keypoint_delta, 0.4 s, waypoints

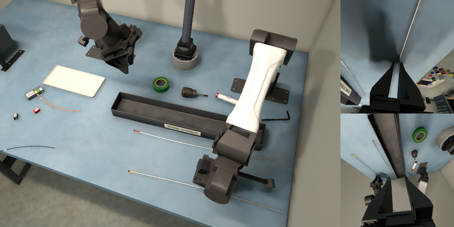R -148 579 578, 53 84 -14, 30 -4 95, 34. L 108 778 279, -27 96 5, -30 -4 -95, 15. Camera 1592, -3 82 58, 100 4 0

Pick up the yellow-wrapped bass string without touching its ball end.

R499501500501500500501500500 L500500502504501514496499486
